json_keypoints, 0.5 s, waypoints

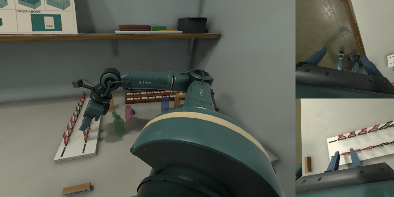R 428 -329 92, 48 32 -82, 57 -82 1, 32. L 520 169 247, 0 0 -100, 0 -100 0, 110. Base. Head -67 29. Camera 65 -83 406, 34 -80 -49, -92 -39 0
{"right": {"points": [370.5, -366.7, 189.7, 413.5, -307.1, 91.3, 443.1, -350.2, 92.0]}, "left": {"points": [520.0, 169.2, 367.0, 520.1, 104.2, 247.1, 520.0, 234.2, 247.0]}, "base": [0.0, 0.0, 0.000], "head": [-1.166, 0.509]}

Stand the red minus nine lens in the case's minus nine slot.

{"right": {"points": [377.0, -359.9, 180.0, 417.8, -298.8, 81.6, 448.9, -340.9, 82.3]}, "left": {"points": [519.9, 169.2, 367.1, 520.1, 104.2, 247.1, 519.9, 234.2, 247.0]}, "base": [0.2, 0.0, 0.000]}
